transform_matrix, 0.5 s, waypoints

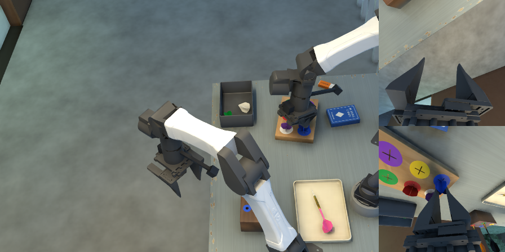R 279 -119 59, 6 16 -98, -94 35 0, 18. L 399 299 128, -1 6 -100, 10 99 6, 75. Camera -246 841 1323, 49 -45 -75, -77 -62 -13
right matrix: -0.347 -0.936 0.059 0.279 -0.921 0.352 0.165 -0.119 -0.175 0.003 -0.985 0.059; gripper: 0.018
left matrix: -0.995 0.097 -0.006 0.399 0.097 0.993 0.060 0.299 0.012 0.059 -0.998 0.128; gripper: 0.075

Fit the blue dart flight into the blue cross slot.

right matrix: -0.342 -0.936 0.086 0.277 -0.919 0.352 0.176 -0.120 -0.195 -0.019 -0.981 0.051; gripper: 0.033
left matrix: -0.995 0.097 -0.005 0.399 0.097 0.993 0.060 0.299 0.011 0.059 -0.998 0.128
